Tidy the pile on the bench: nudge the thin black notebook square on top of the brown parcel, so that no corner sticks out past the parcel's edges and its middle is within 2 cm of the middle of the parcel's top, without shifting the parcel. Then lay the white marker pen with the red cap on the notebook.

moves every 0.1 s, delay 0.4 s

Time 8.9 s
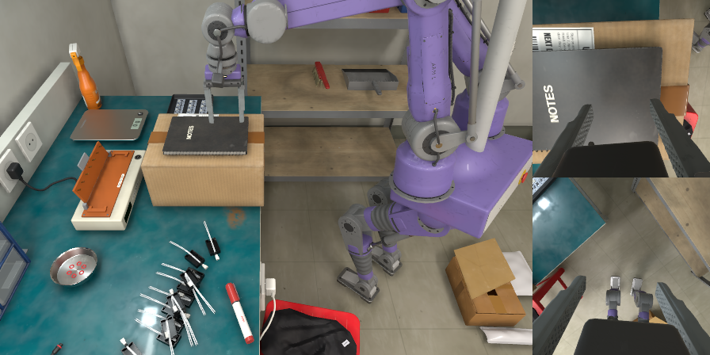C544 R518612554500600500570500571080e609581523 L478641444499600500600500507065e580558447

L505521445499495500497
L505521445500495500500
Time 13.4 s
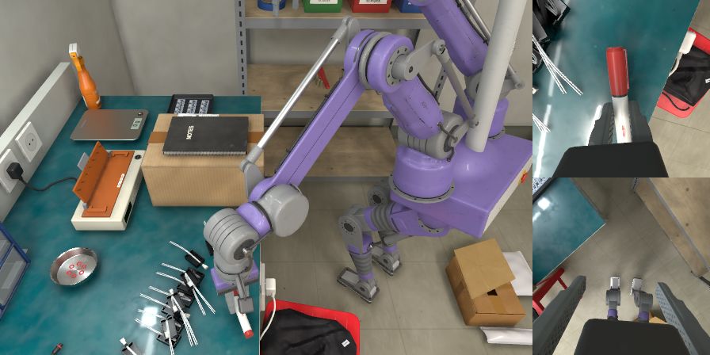C544 R518612554500600500570500571080e608581523 L488684344500600500592500540016e553577408

L489472549501494500500
L489472548500494500500
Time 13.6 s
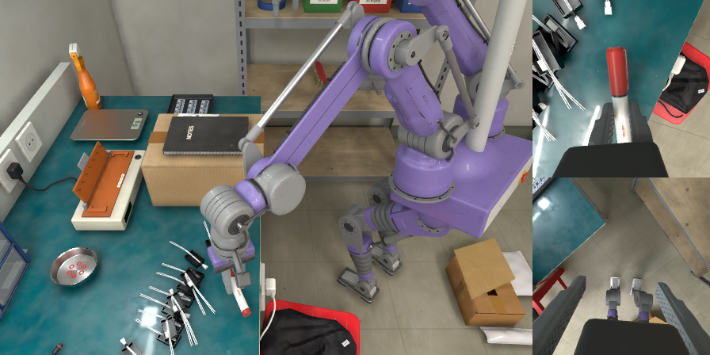C544 R518612554500600500570500571080e608581523 L486678354500600500590500543016e555573414

L489472548500494500500
L489472549501494501500
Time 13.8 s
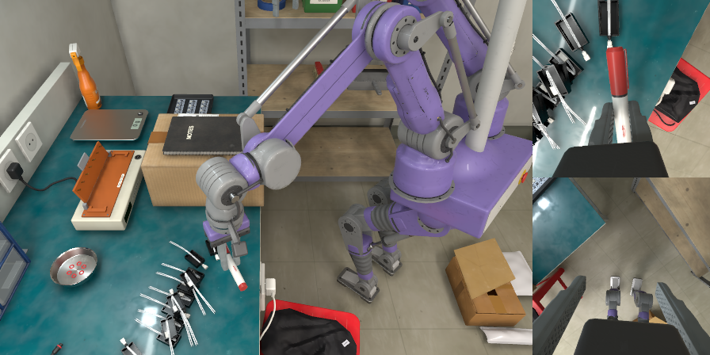C544 R518612554500600500570500571080e608581523 L484672364500600499588500547016e558569421

L489472549501494501500
L489472549500494500500
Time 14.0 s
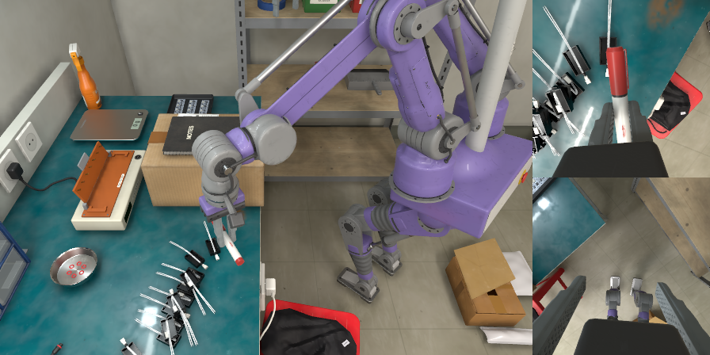C544 R518612554500600500570500571080e608581523 L481666375500600500586500551016e561566427

L489472549500493500500
L489474549501493500500
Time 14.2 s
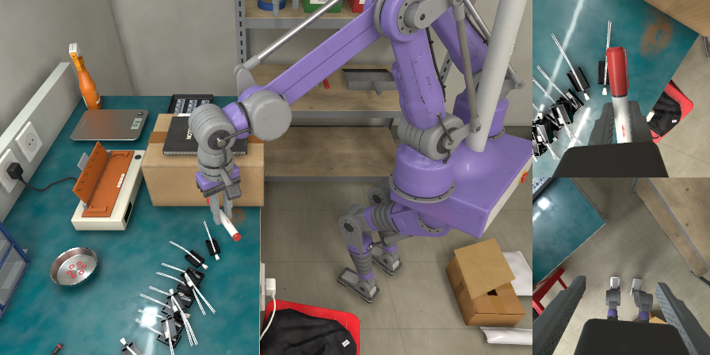C544 R518612554500600500570500571080e608581523 L479660385500600499583500555016e564564432

L488479551501494500500
L488485553500494500500
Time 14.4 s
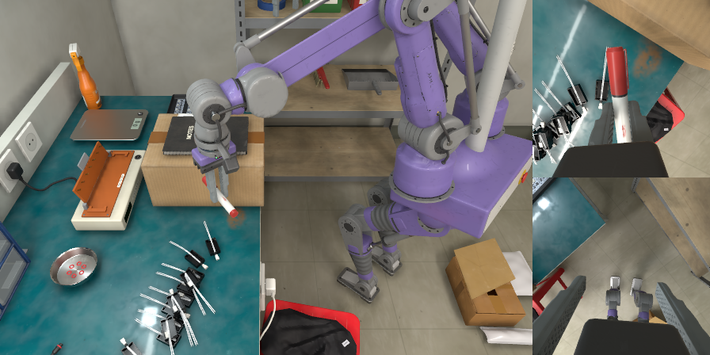C544 R518612554500600500570500571080e608581523 L477655393500600500581500558016e567562436

L488492554500494500500
L488497553501494500500
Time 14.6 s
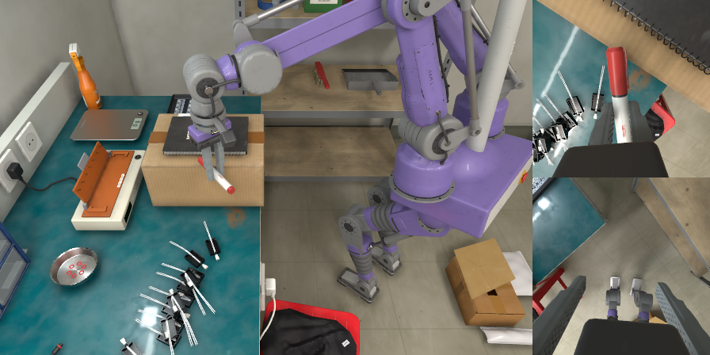C544 R518612554500600500570500571080e608581523 L474649404500600499579500562016e569561439

L490500544501495500500
L492500532501497500500
